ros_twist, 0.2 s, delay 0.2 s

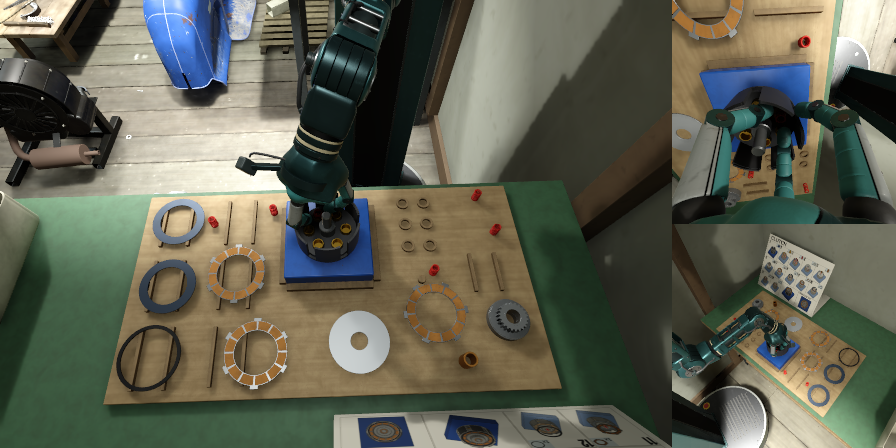R 424 -26 919, -7 -6 -100, -95 30 4, 30, tips 0 -23 152, 20 12 152, -20 11 152. Base. Camera 715 92 1450, -45 -12 -89, -24 97 -1

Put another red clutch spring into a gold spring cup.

twist: {linear: {x: 0.024, y: -0.098, z: 0.106}, angular: {x: 0.09, y: -0.09, z: -0.42}}
gripper: {position: 0.030}
thumb: {thumb_x: 0.000, thumb_y: 0.000, thumb_z: 0.000}
index: {index_x: 0.000, index_y: 0.000, index_z: 0.000}
middle: {middle_x: 0.000, middle_y: 0.000, middle_z: 0.000}
cmd_vel: {linear: {x: 0.000, y: 0.000}, angular: {z: 0.00}}
